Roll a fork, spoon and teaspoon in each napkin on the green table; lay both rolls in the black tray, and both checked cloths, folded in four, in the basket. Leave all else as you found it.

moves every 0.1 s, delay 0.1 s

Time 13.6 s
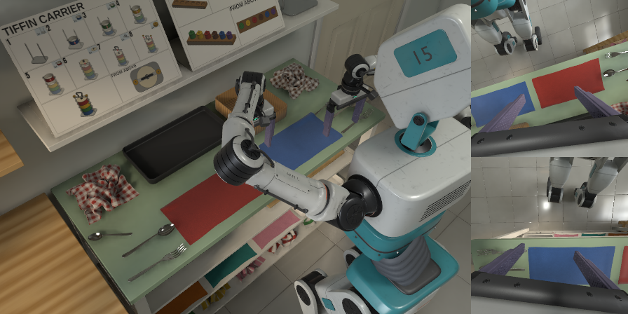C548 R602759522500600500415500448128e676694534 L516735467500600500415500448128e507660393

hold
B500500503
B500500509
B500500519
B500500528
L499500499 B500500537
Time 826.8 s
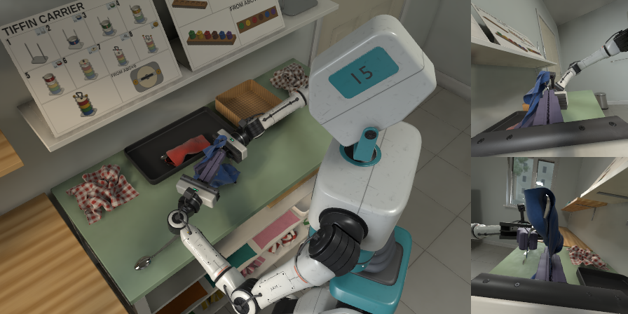C548 R473758469427508433432497574003e587728544 L494746477546484587588503453002e515769366

R496512498
R496513498
R496513499
R497514499
R497514498
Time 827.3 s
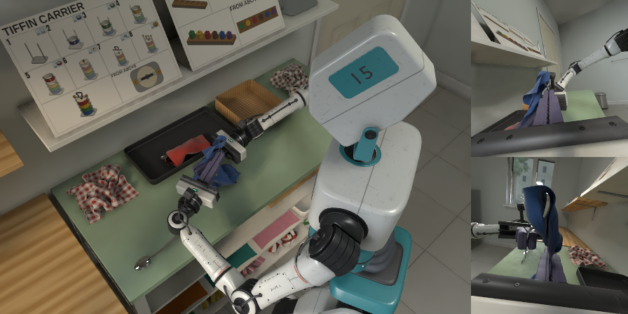C548 R472759469427508433432497574003e586729544 L494746477546485587589503454002e515769365

R496514498
R496515498
R496515499
R496514498
R496513498
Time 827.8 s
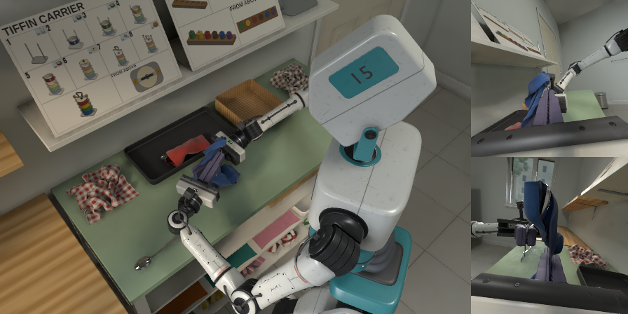C548 R471760469426508433432497574003e585730543 L494746477546485587589503454002e515769365

R496514498
R496514499
R496510499
hold
R498509499
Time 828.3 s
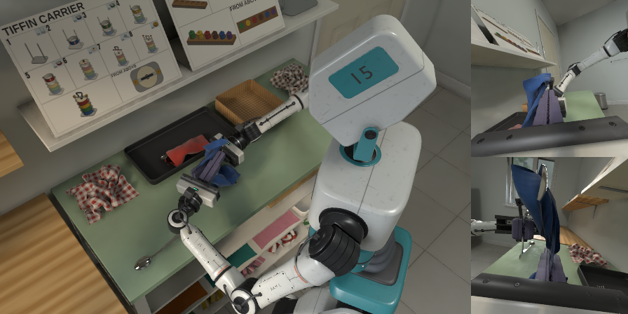C548 R470762468427508433432497573003e584731542 L495745477547484587588504453002e515769366

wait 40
R498509499
R498510499
R497511499
R497512499
R497512500
R497512500
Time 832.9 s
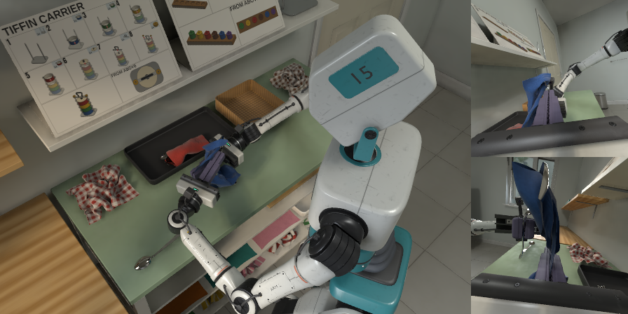C548 R470763468427508433432497574003e584732542 L494746477547484587588504453002e515769366

R497512499
R497512498
R497512499
R497512499
R497513499
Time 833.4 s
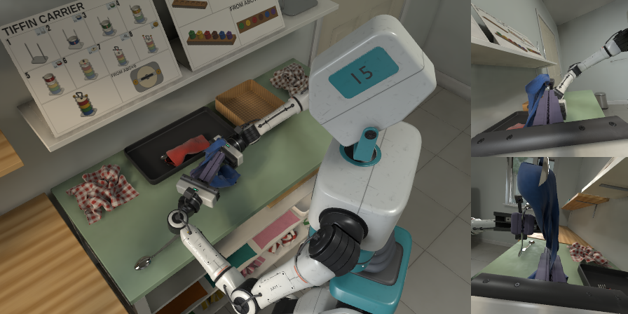C548 R469764468426508433432497574003e583733541 L494746477547484587588504453002e515769366

R497513499
R497513499
R497513499
R497513499
R496513499
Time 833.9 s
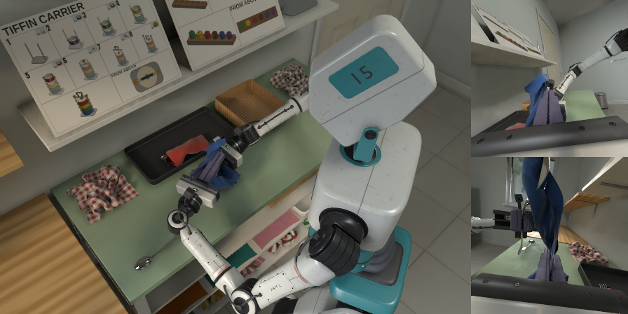C548 R469766468427508433432497574003e583733541 L494746477546485587589503454002e515769365

R496514500
R497514499
R497515499
R497515499
R497515499
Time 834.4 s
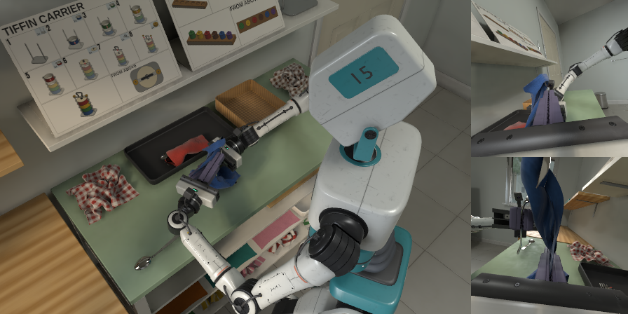C548 R468767468427508433432497574003e582734540 L494747477546485588589503454002e515769365

R496516499
R496516499
R496517499
R496517499
R497517499
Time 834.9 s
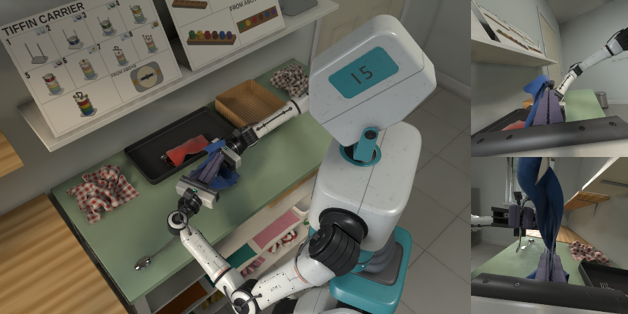C548 R467768468427508433432497574003e582735540 L494747477546486588589502454002e515769365

hold
R497515500
hold
hold
hold
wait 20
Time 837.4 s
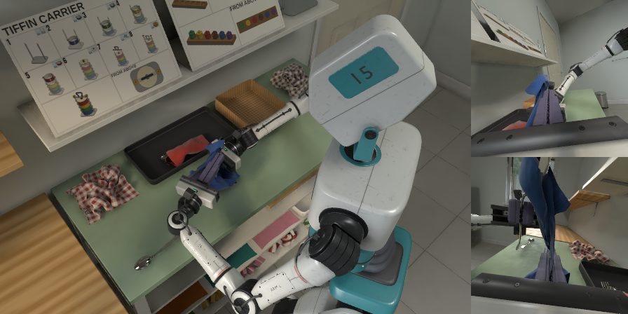C548 R467769467427508433432497574003e582736539 L494747477546486588589503454002e515769365

hold
hold
hold
hold
hold
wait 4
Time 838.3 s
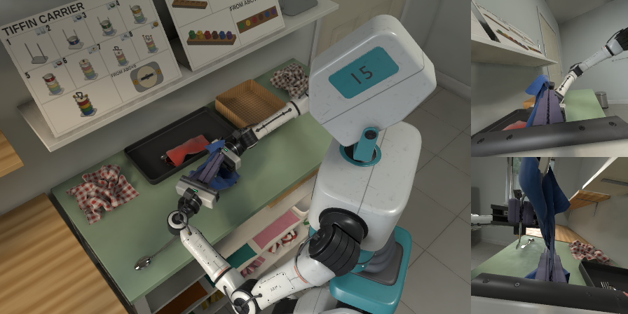C548 R467769467426508433432497574003e582736539 L494747477546486588589503454002e515769365

hold
hold
hold
hold
hold
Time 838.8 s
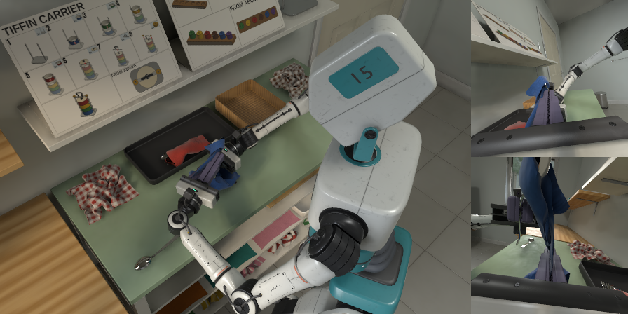C548 R467769467426508433432497574003e581736539 L494747477546485588589503454002e515769365

hold
hold
hold
hold
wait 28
R495507502 L508489501
